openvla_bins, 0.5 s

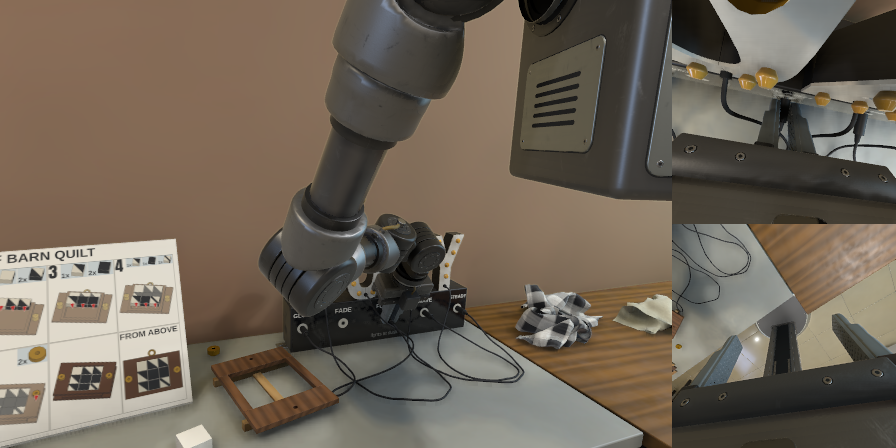R 466 -92 641, -2 98 19, 100 3 -3, 110. L 116 201 923, -20 76 62, 94 -4 34, 11. Camera 432, 2 -98 -19

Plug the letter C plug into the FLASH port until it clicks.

127 128 131 127 128 128 255 127 128 130 128 128 128 0
